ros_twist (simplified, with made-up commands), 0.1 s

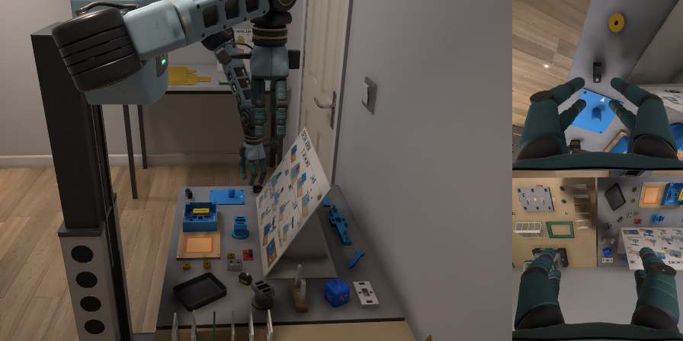R 343 -336 1292, 0 0 -100, 0 100 0, 112, tips 19 -66 131, 19 66 131, -19 66 131, -19 -66 131. L 362 286 860, 0 0 -100, 39 -92 0, 34, tips 19 25 131, 19 -25 131, -19 -25 131, -19 25 131. Base. Camera 262 -1145 1572, 7 90 -43, 100 -7 2

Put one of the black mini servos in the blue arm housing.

right_twist: {linear: {x: 0.000, y: 0.000, z: 0.000}, angular: {x: 0.00, y: 0.00, z: 0.00}}
right_gripper: {position: 0.112}
right_thumb: {thumb_x: 0.000, thumb_y: 0.000, thumb_z: 0.000}
right_index: {index_x: 0.000, index_y: 0.000, index_z: 0.000}
right_middle: {middle_x: 0.000, middle_y: 0.000, middle_z: 0.000}
right_ring: {ring_x: 0.000, ring_y: 0.000, ring_z: 0.000}
left_twist: {linear: {x: 0.005, y: 0.004, z: -0.047}, angular: {x: 0.00, y: 0.00, z: 0.00}}
left_gripper: {position: 0.033}
left_thumb: {thumb_x: 0.000, thumb_y: -0.030, thumb_z: 0.001}
left_index: {index_x: 0.000, index_y: 0.023, index_z: 0.000}
left_middle: {middle_x: 0.000, middle_y: 0.023, middle_z: 0.000}
left_ring: {ring_x: 0.000, ring_y: -0.022, ring_z: 0.000}
cmd_vel: {linear: {x: 0.000, y: 0.000}, angular: {z: 0.00}}
